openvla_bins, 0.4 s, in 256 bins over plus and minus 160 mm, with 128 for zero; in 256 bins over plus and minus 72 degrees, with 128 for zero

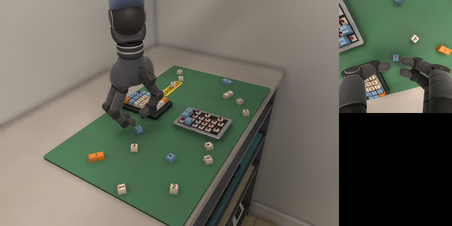R -87 15 733, 1 84 55, -81 33 -49, 20, tips 0 -22 159, 15 21 160, -15 21 160. Base. Camera 458, -1 -83 -55

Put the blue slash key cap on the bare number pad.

127 144 139 128 128 128 30 128 129 127 128 127 128 128 127 127 128 128 128
